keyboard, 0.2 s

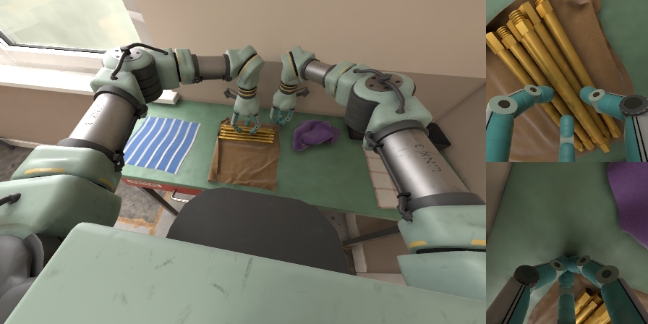R 157 484 537, 0 100 3, -15 3 -99, 0, tips 0 -5 148, 5 4 147, -9 4 148. L 13 464 475, 0 100 0, 14 0 99, 35, tips 0 26 147, 22 -13 147, -22 -13 147. Base. Head 10 56. Camera 1243, 0 83 56, 100 0 0

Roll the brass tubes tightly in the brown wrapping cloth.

R> z49 L> f6 x1
